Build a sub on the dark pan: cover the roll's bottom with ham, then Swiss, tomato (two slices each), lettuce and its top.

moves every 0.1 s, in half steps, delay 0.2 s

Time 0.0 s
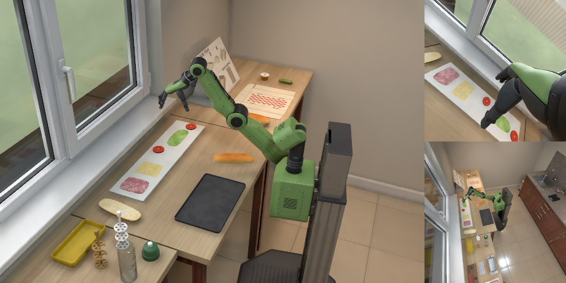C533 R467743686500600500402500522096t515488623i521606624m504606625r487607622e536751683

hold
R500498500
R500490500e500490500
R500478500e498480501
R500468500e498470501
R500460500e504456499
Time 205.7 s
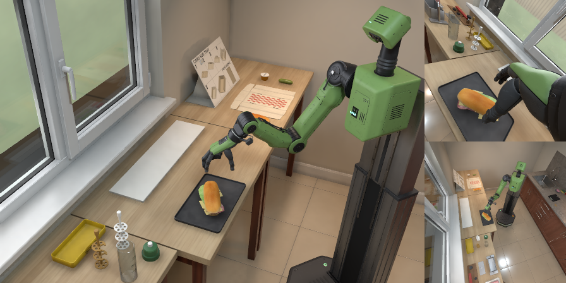C533 R516772616500600495400500493088t515495625i523598626m506599626r490541566e595762653

hold
hold
hold
hold
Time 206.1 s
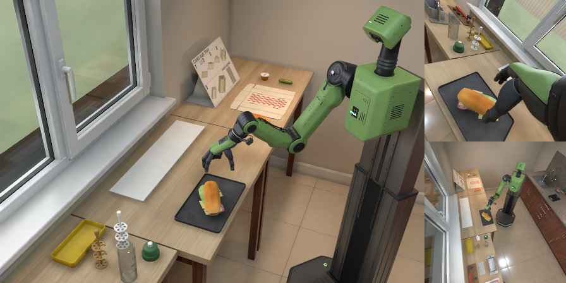C533 R516772616500600495400500493088t515495625i523598626m506599626r490541566e595762653

hold
hold
hold
hold
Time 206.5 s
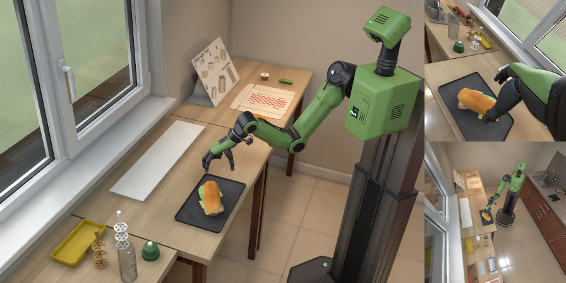C533 R516772616500600495400500493088t515495625i523598626m506599626r490541566e595762653

done
